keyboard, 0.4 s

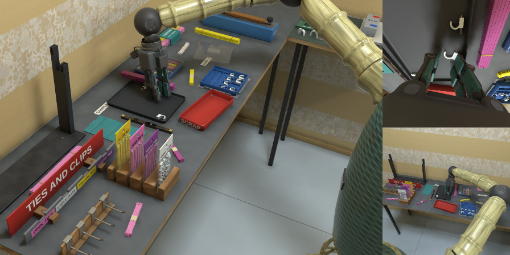R -45 813 1259, 18 97 -18, 71 0 70, 33. Base. Camera 841, 5 60 80, 100 -8 0

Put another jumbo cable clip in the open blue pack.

> d1 r5
